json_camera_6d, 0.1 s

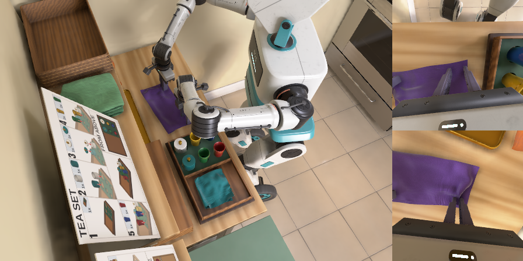R -155 -213 1512, -6 43 90, -52 -78 33, 10. L -46 -58 1429, -3 49 87, 52 75 -40, 37. Base. Camera 1230, 3 -49 -87
{"right": {"position": [-0.155, -0.213, 1.512], "rotation": [-0.849, 0.452, -0.274, -0.525, -0.784, 0.332], "gripper": 0.010}, "left": {"position": [-0.046, -0.058, 1.429], "rotation": [0.852, -0.446, 0.275, 0.524, 0.751, -0.402], "gripper": 0.037}, "base": [0.000, 0.000, 0.000]}

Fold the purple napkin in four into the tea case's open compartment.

{"right": {"position": [-0.156, -0.217, 1.507], "rotation": [-0.849, 0.452, -0.274, -0.525, -0.784, 0.331], "gripper": 0.010}, "left": {"position": [-0.046, -0.056, 1.431], "rotation": [0.852, -0.446, 0.275, 0.523, 0.750, -0.405], "gripper": 0.037}, "base": [0.000, 0.000, 0.000]}
